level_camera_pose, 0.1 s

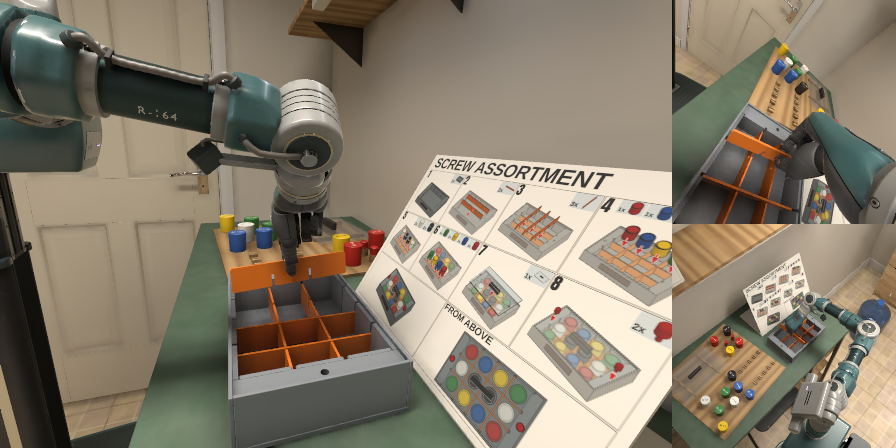R -63 176 446, 3 100 7, -24 -6 97, 0, tips 15 39 124, 16 52 126, 7 45 63, -10 43 56, -22 42 51. Base. Camera 1162, 1 25 97, 100 -3 0
R484544362503600507476494597000t500500500i500500500m500500500r500500500l500500500 B500500500

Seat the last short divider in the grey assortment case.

R484545362504599511481490598000t501509497i502490496m500499500r500499500
